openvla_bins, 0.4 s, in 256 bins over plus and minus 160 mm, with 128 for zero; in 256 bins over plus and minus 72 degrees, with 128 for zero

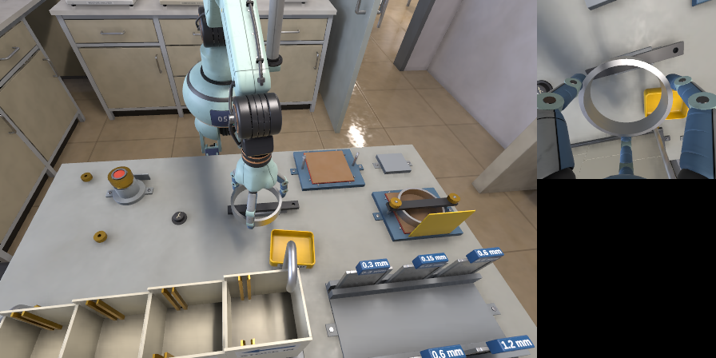R -29 53 647, -4 65 76, 77 50 -39, 118, tips 0 -69 148, 58 33 147, -57 32 147. Base. Camera 1457, 4 -64 -76

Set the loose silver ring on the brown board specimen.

187 88 164 128 121 121 185 128 128 128 128 128 128 128 128 128 128 128 128
